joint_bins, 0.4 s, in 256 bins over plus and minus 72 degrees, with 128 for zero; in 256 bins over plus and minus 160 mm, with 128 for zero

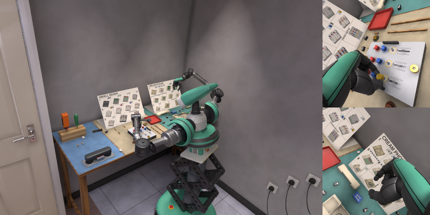R joints 146 78 -97 108 97 -86 21, 472 -331 291, 2 1 -100, 98 18 2, 13, tips 15 28 124, 15 67 126, 7 44 74, -10 40 66, -21 39 59. L joints 86 80 -71 125 97 -59 -11, 448 207 67, 1 0 -100, -59 80 0, 4, tips 15 -34 124, 16 -61 125, 7 -45 63, -10 -43 56, -22 -42 51. Torso joints 191. Base. Camera -560 1319 1065, 52 -72 -45, -78 -62 8

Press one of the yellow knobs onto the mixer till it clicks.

128 128 128 128 128 128 128 34 128 128 128 128 128 128 128 128 128 128 128 128 128 128 128 127 128 127 128 127 129 128 0 128 128 128 128 128 128 128 128 128 128 128 128 128 128 128 128 128 128 128
